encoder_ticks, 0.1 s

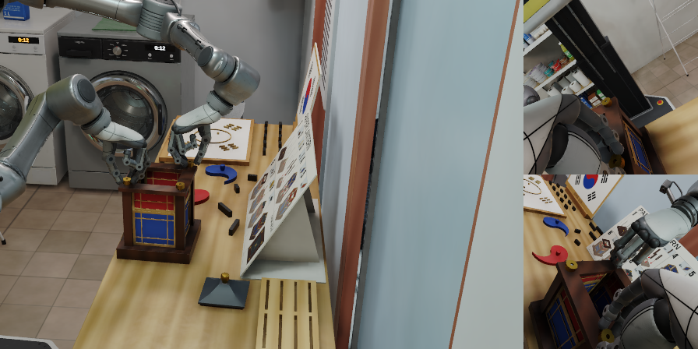R joints 31 38 -63 136 17 -83 50, 458 -47 199, 1 -1 -100, 82 57 0, 13, tips 16 36 134, 26 65 135, 7 65 136, -11 47 60. L joints 70 29 -70 77 111 -98 -108, 580 74 201, 0 1 -100, 98 18 0, 13, tips 16 -35 134, 27 -65 135, 7 -65 135, -11 -47 61. Torso joints 851. Base. Camera 848 -1397 842, -6 91 -41, 100 9 4
2403,2475,1329,3594,2241,1100,2619,13,16,36,134,26,65,135,7,65,136,-11,47,60,2848,2379,1256,2926,3308,932,819,13,16,-35,134,27,-65,135,7,-65,135,-11,-47,61,851,0,0,2048

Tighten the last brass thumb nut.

2460,2551,1327,3585,2418,1258,2431,22,15,30,134,26,70,135,7,72,135,-11,45,63,2817,2442,1281,2991,3322,1058,1006,23,15,-30,134,26,-72,135,7,-72,135,-11,-45,64,850,0,0,2048
